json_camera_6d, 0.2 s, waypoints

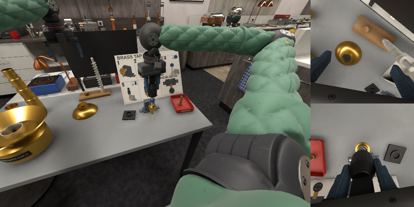R -14 -73 541, 0 78 63, -88 30 -38, 42. L -455 -246 609, 0 78 63, 77 -40 50, 110. Camera 475, 0 -78 -63
{"right": {"position": [-0.014, -0.073, 0.541], "rotation": [0.479, 0.550, -0.684, -0.878, 0.297, -0.375], "gripper": 0.042}, "left": {"position": [-0.455, -0.246, 0.609], "rotation": [-0.640, -0.485, 0.596, 0.768, -0.400, 0.500], "gripper": 0.110}}

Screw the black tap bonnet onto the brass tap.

{"right": {"position": [-0.015, -0.064, 0.549], "rotation": [0.478, 0.550, -0.685, -0.878, 0.298, -0.374], "gripper": 0.032}, "left": {"position": [-0.456, -0.246, 0.609], "rotation": [-0.641, -0.484, 0.596, 0.768, -0.400, 0.500], "gripper": 0.110}}
